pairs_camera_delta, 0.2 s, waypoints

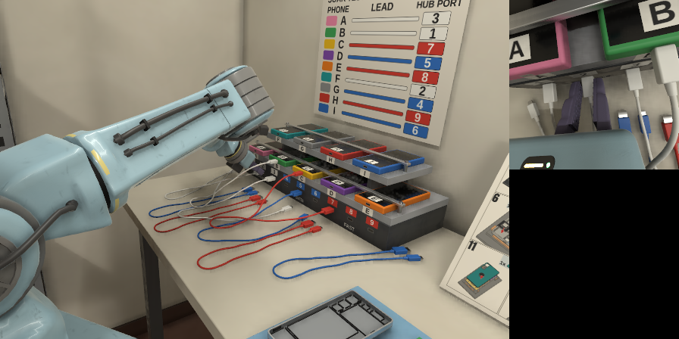R 12 3 1031, 60 50 62, 54 30 -78, 16. Base. Camera 1213, 3 -94 -34

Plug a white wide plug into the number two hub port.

position x=+0 y=+0 z=+0 rotation rx=+0.0 ry=+0.2 rz=+0.1 grip=+9 | base forward=+0 left=+0 turn_left=+0.0
